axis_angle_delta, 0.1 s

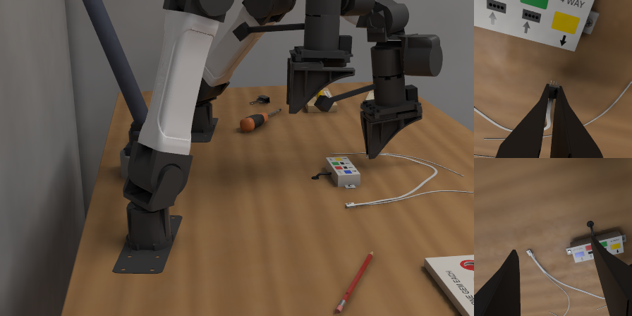R 268 -81 157, -4 -6 -100, -6 100 -5, 75. L 417 41 31, 11 2 -99, -22 98 0, 9. Camera 266 -1251 446, -7 95 -31, 100 7 -2

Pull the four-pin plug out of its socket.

right position: 0.0 0.0 0.0
left position: 1.4 0.8 0.3; rotation: 0.23 -0.86 0.46 2.6; gripper: 0.6
